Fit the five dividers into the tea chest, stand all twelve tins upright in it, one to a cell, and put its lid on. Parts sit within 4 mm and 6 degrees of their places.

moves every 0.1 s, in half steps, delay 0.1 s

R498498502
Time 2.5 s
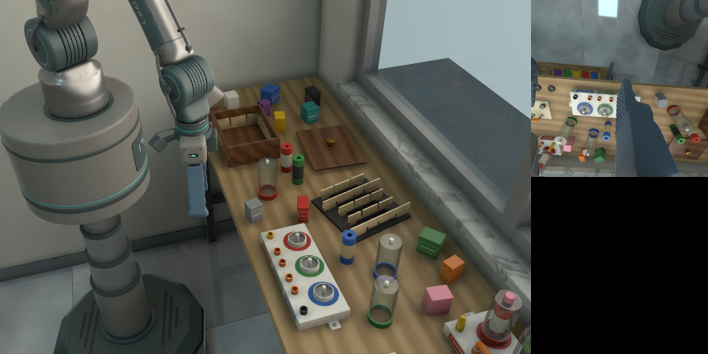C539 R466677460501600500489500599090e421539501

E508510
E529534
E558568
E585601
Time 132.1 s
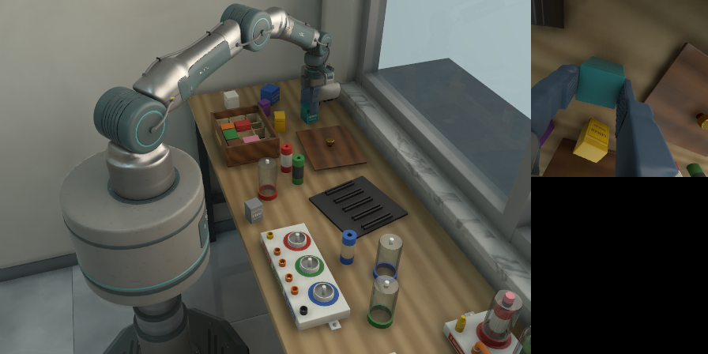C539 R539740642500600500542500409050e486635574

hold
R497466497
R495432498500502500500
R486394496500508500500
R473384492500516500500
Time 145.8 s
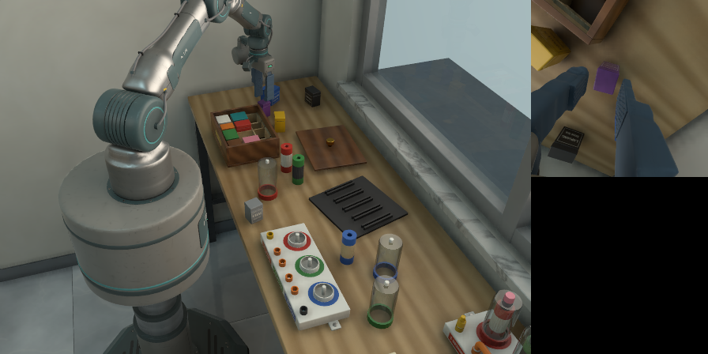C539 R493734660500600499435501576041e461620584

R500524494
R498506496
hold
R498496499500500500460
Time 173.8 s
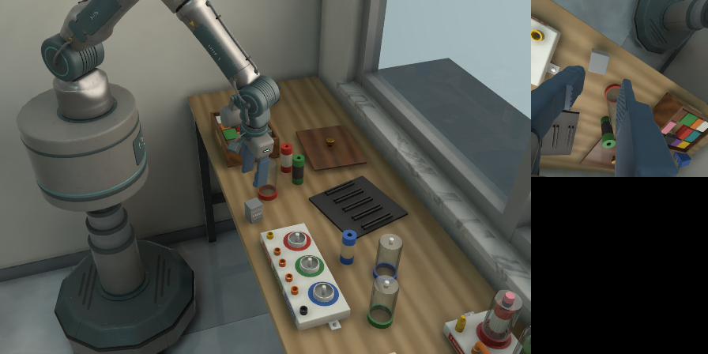C539 R488715524489598518446479581045e433589547

R499592497
R499594497
R497580498
R499554497
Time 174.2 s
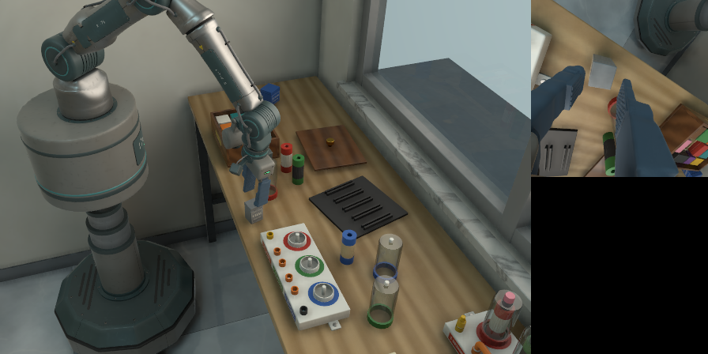C539 R488732523488598518446478581045e439597544

R499526497
hold
hold
R499496502498500499460
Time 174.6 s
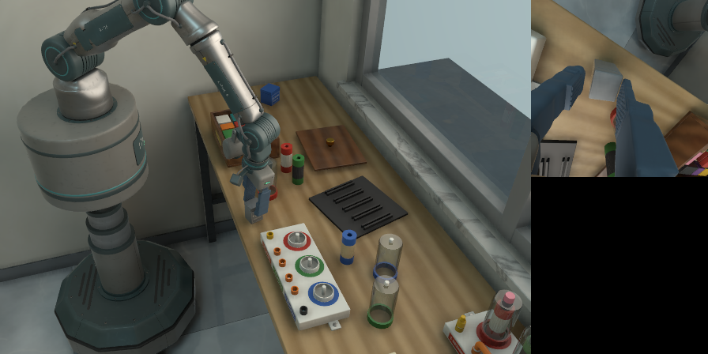C539 R488738523488598518446479581045e442602542

R499498502500500500460
R499498502500500500460
hold
R499496502498500499490
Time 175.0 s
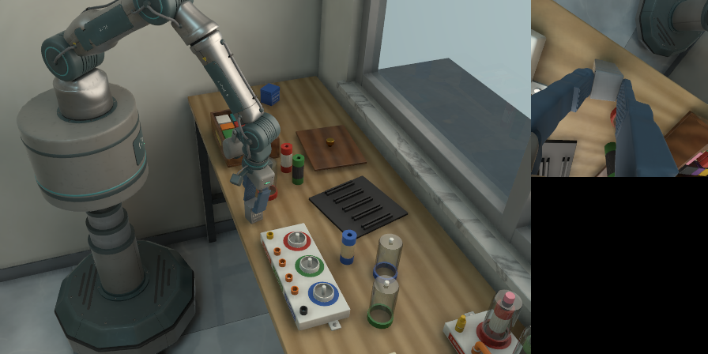C539 R488738523488598518446479581034e442602542

R498496503500500500490
R498496503500500500490
R497498501
hold
hold
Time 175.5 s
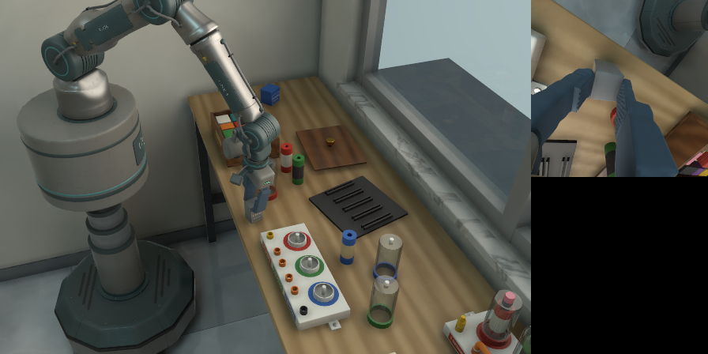C539 R488738523488598517446479581034e442602542

hold
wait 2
R499464502
R499428502
R499390502
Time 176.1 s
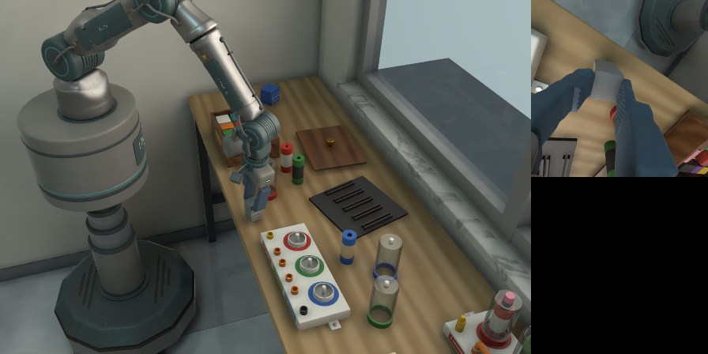C539 R488731523489598517446479582034e439598543

R497376508500504500500
R502366516499510502500
R504370531499520502500
R511392556500536500500
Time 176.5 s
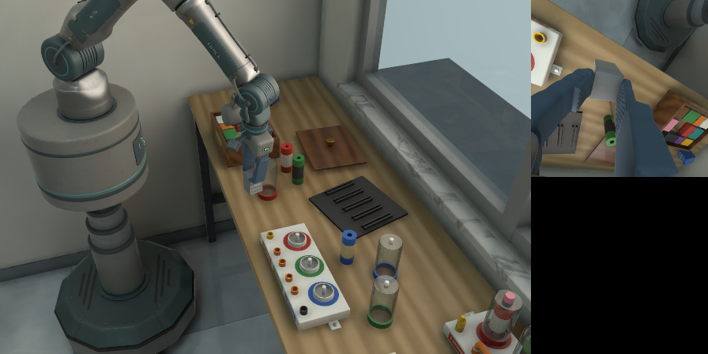C539 R489706526490598517452480585034e430584550

R513420579502552501500
R516458594502564501500
R519482598502566501500
R519498598500568498500
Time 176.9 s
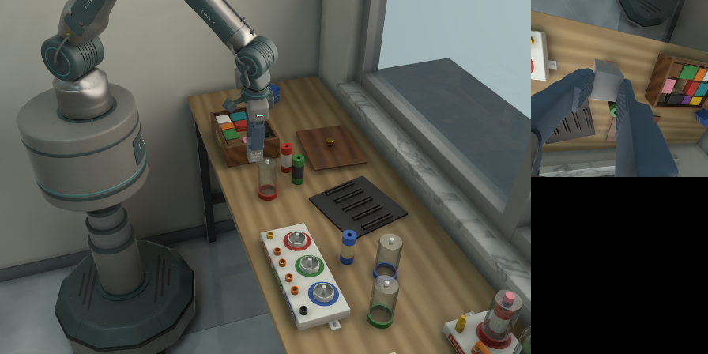C539 R492696540496598520484480597034e425577557

R518498598500568498500
R518498598500568498500
R517496597502566498500
R519498596501566498500
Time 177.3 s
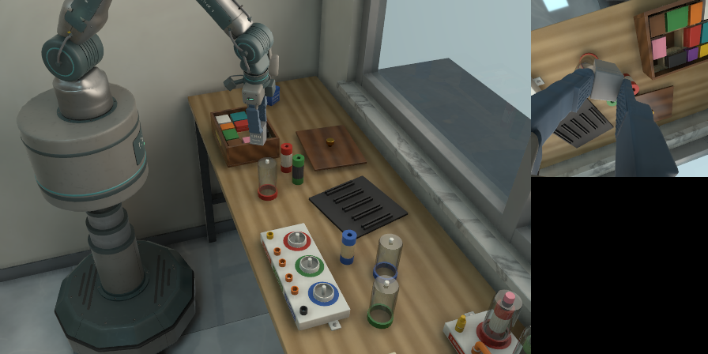C539 R496696560506598520530480593034e422572566

R518498596499568498500
R517498597499568498500
R517498595501568497500
R517502595501568499500
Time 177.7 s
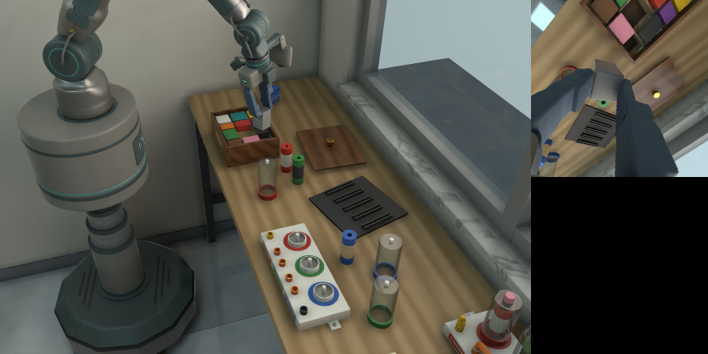C539 R500696579515598514569479570034e420570576

R517516590501566499500
R513556575501552498500
R508592552501538498500
R502596525
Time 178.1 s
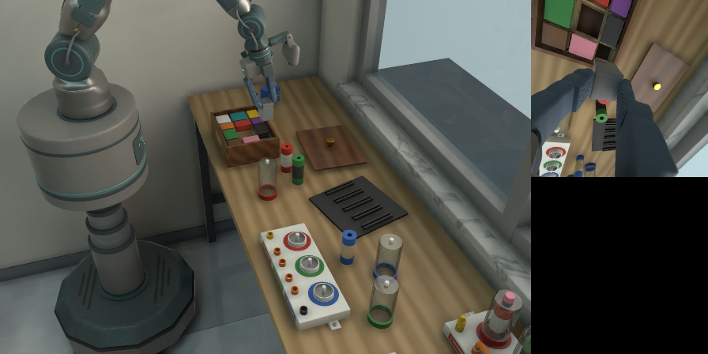C539 R503704596520598508590479537034e423571586

R499572508500508500500
R496536501
R496512499
hold
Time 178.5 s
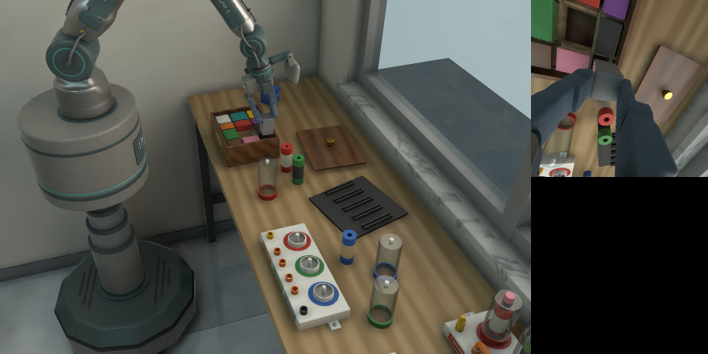C539 R504717598520598507593479531034e432578589

hold
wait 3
R497498497
hold
hold
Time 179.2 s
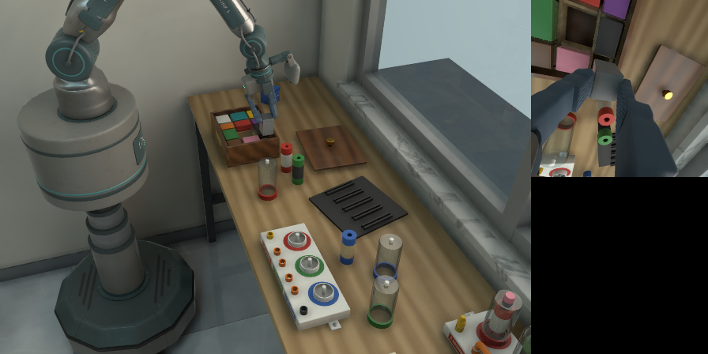C539 R504717597520598507593479531034e432578589

hold
R498518499503500497500
R497540497504500495500
R496552494
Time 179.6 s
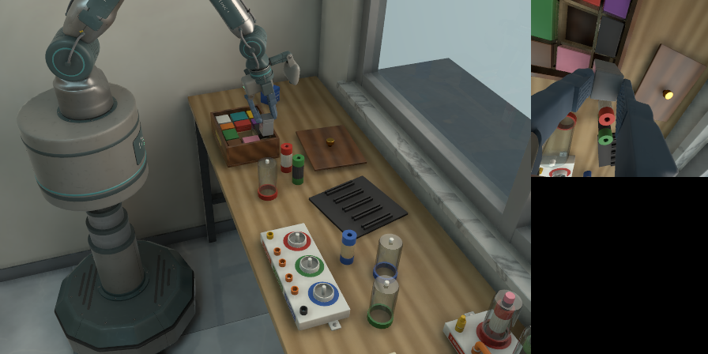C539 R504718597521598507592478531034e433579589

R497546497
R498538499501500498500
R497534501501500498510
R498520499501500498507
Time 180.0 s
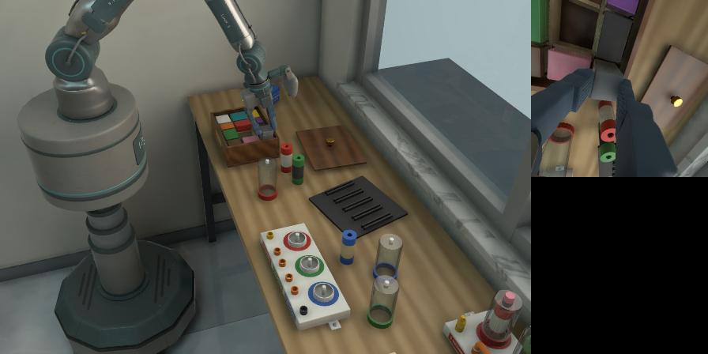C539 R504728597522597508592476531034e439584588

hold
hold
hold
R500498500
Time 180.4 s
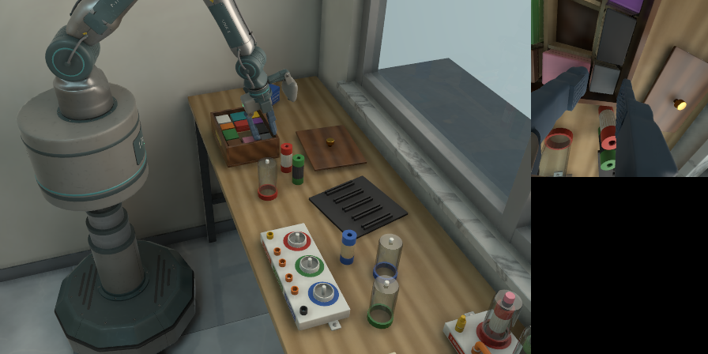C539 R503731596523597508592475531041e440586588

R502498501
hold
hold
hold
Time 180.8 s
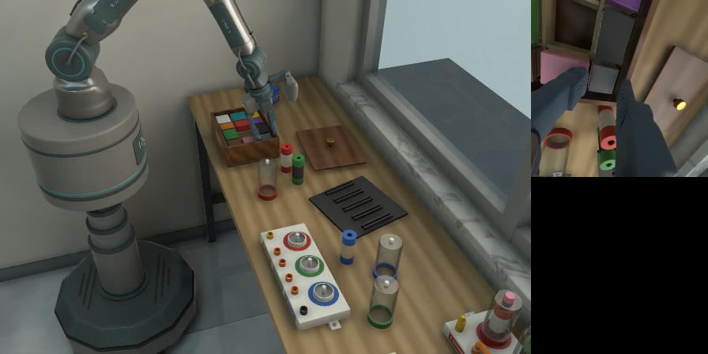C539 R504731597523597508592475531041e441586588

R499470508500498500524
R501448523499494502500
R501454559499488502500
R497482594499482502500
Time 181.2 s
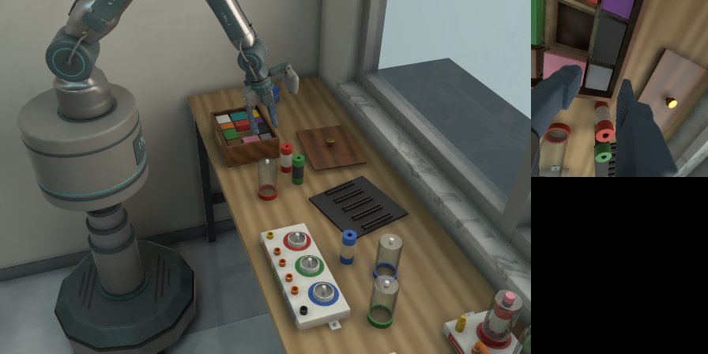C539 R504724600522597509591476533059e438583589

R498500614499478502500
R498500618498476504500
R498498618498476504500
R498496618499476502500
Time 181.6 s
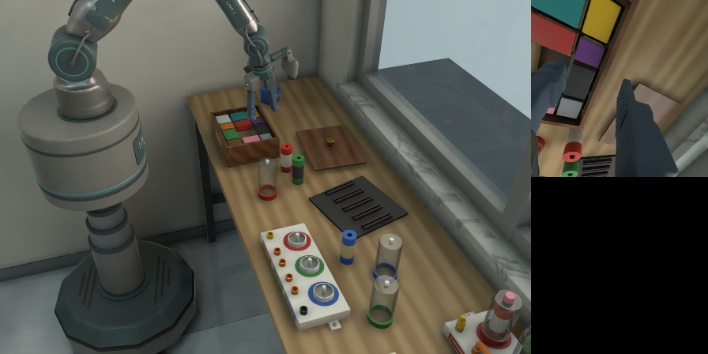C539 R504724625518598511585479549065e437585603

R498498616499476502500
R499496615499476502500
R498498615501476503500
R498498616502476501500
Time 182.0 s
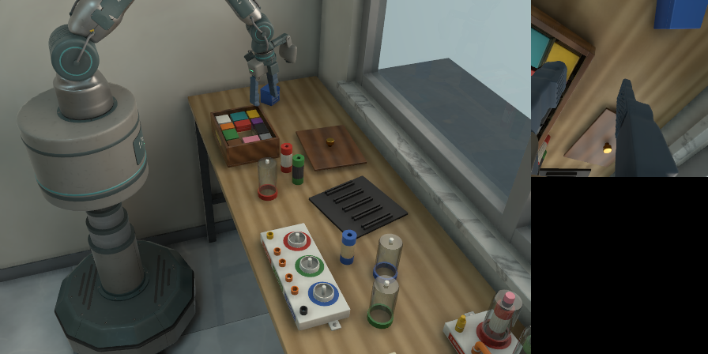C539 R504724649515598512576481563065e437590616

R496498616499476502500
R497496615499476501500
R497496615499476501500
R500498610500476500500
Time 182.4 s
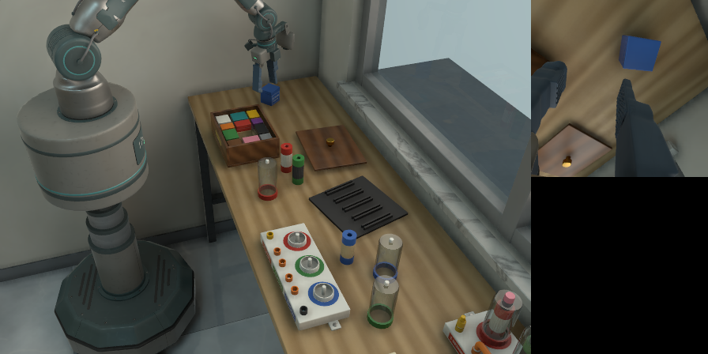C539 R504724670511599512566483573065e436594625

R498500592500480500500
R498502568501486502500
R498500534
R500498510
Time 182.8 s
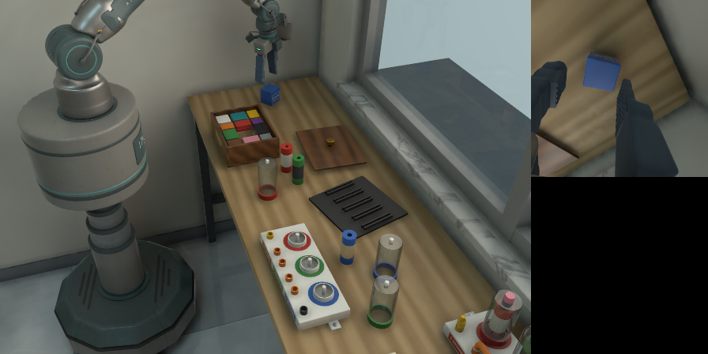C539 R504725687509599513556484581065e436602635

R499496498502500499500
hold
hold
R503516498
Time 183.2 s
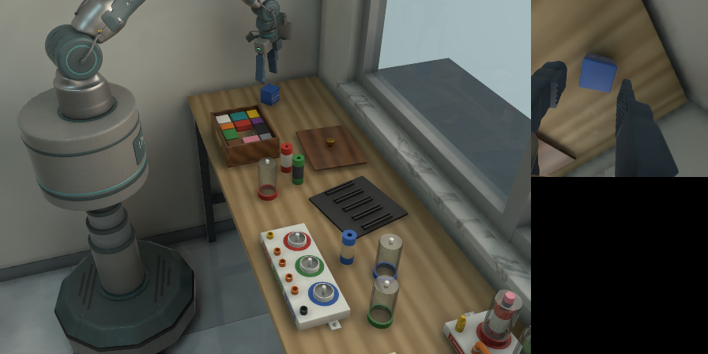C539 R504725688509599513556484581065e436603635

R509534496
R511548495
R507546495
R501538494
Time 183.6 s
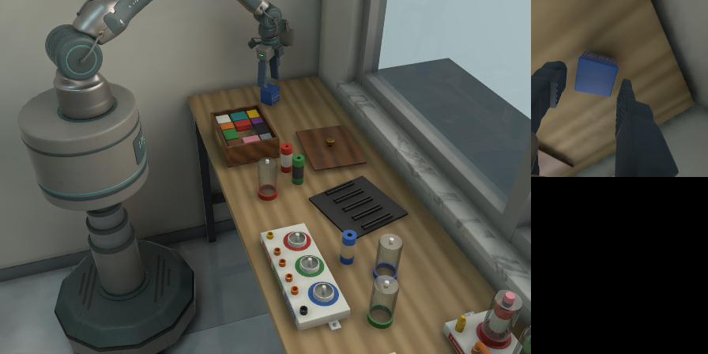C539 R506733688509599513556484581065e440609637

R497528495
R497514495
hold
hold
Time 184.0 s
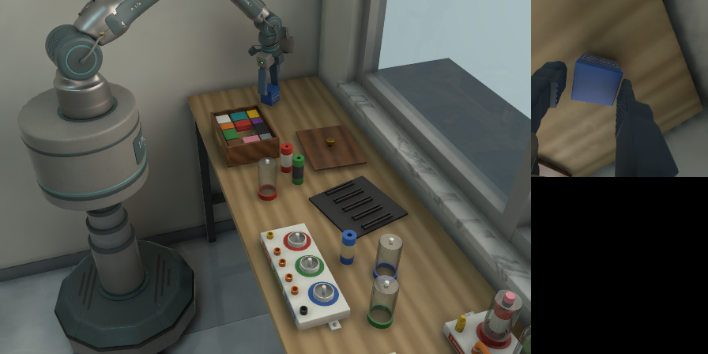C539 R506738687509599513556484581065e441611637

R499496498500500500460
R499496498500500500460
R499496498500500500460
R497496500500500500490
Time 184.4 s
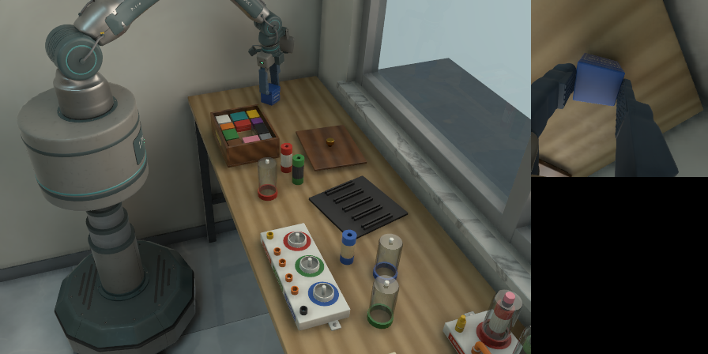C539 R506738687509599513556484581054e441612637

R497496500500500500490
R499496498502500499490
hold
R498496497500500500500
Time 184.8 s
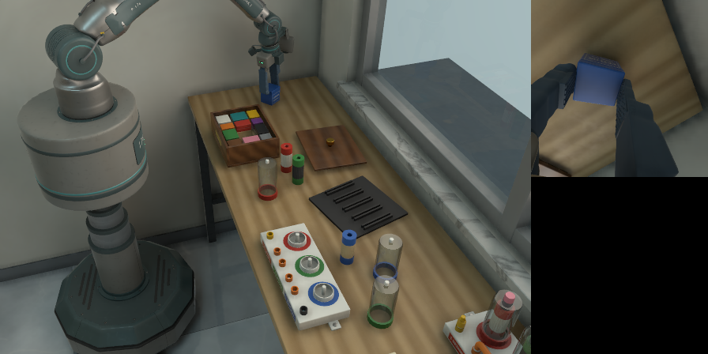C539 R506738687509599514556484581054e441611637

hold
hold
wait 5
R499496496
hold
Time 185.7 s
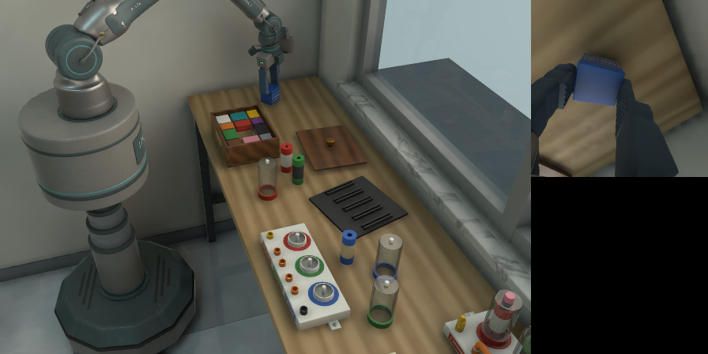C539 R506737687509599513556484581054e441611637

hold
hold
R498462497
R495428493500498500500
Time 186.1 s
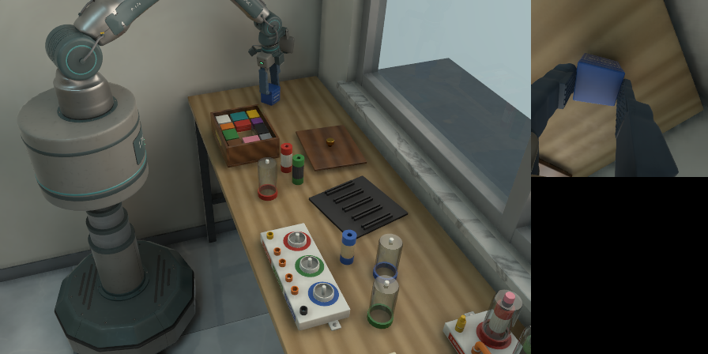C539 R506737687509599513556484581054e441611637

R493396480500492500500
R484396460500486500500
R478406435500478500500
R471428412500470500500
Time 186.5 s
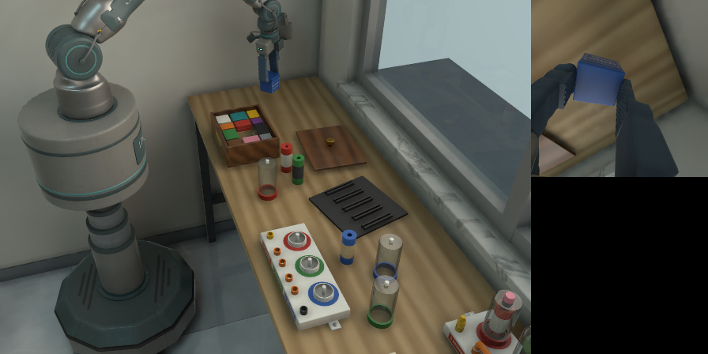C539 R504718682509599514550483585054e434595629

R464454394499464503500
R462476387499462503500
R460490384499460503500
R460496383498458501500
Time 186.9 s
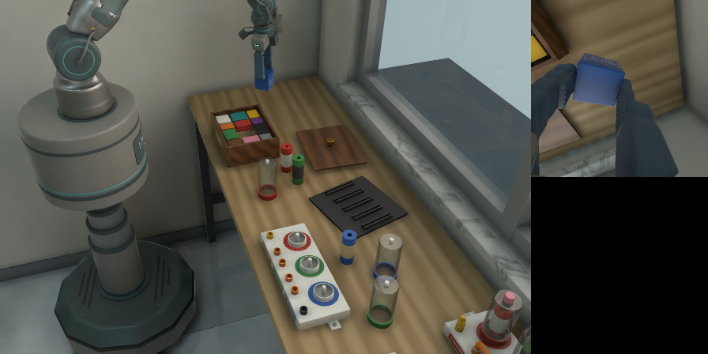C539 R497710661505599516528483594054e430583616

R459498383498458501500
R458498382500460502500
R461498382500460502500
R461498382498460500500
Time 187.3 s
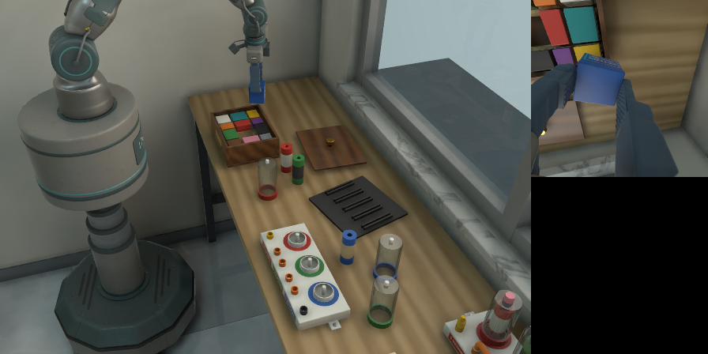C539 R490710638501598517500483598054e427577604

R461498383498460500500
R461502390498462502500
R470518416500470502500
R481536448498482501500
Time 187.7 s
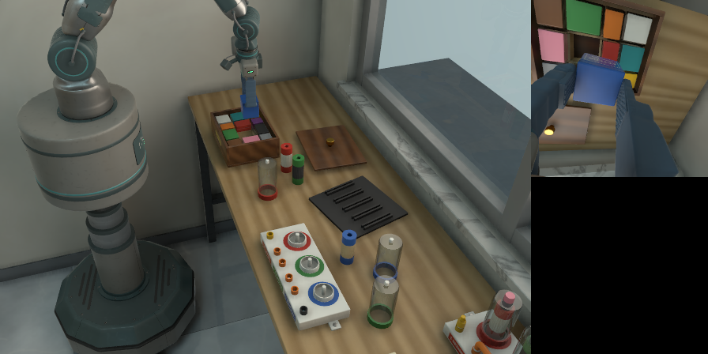C539 R482711616496599517474483595054e426574594

R492530477498492499500
hold
hold
hold
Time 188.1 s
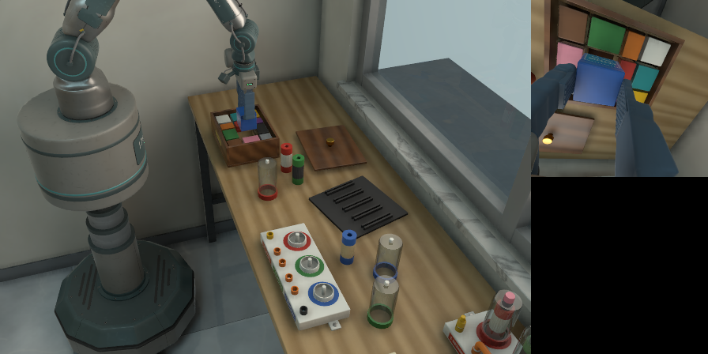C539 R481716611495599516468483593054e428575593

hold
hold
hold
R499500502
hold
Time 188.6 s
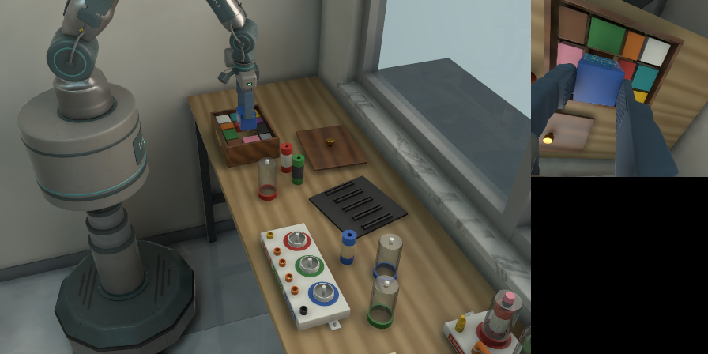C539 R481716611496599516469483593054e428575593

hold
hold
R496520499
R496542501502500501500
R497554501
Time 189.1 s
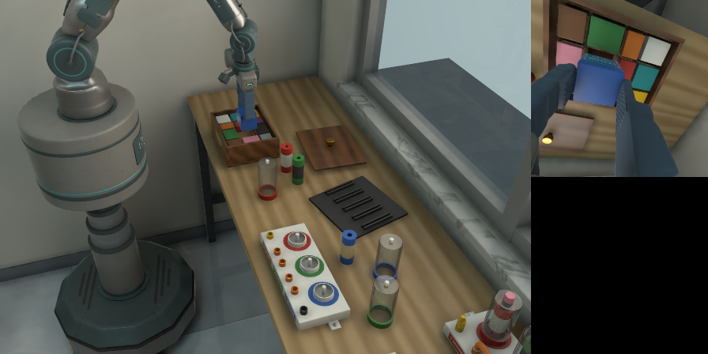C539 R481717611496599516468484593054e429576593

R499548502
R497542501
R496536499500498500510
R498522499500500500507
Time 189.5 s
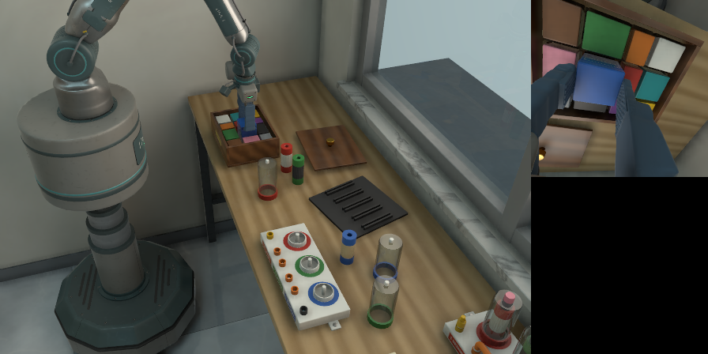C539 R481728612495598517469483593054e436582594

hold
hold
hold
hold
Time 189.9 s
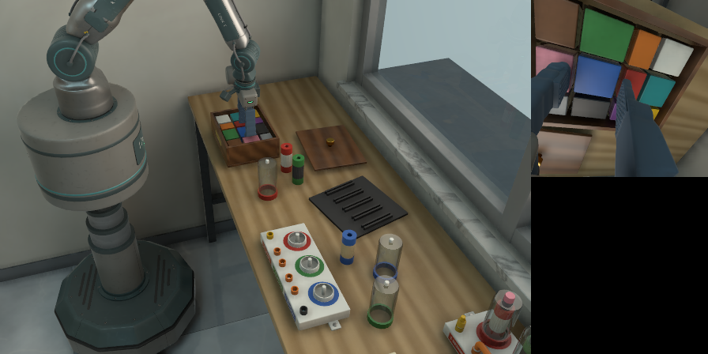C539 R481731612495598517469483593061e438584595

R497496501
hold
hold
hold
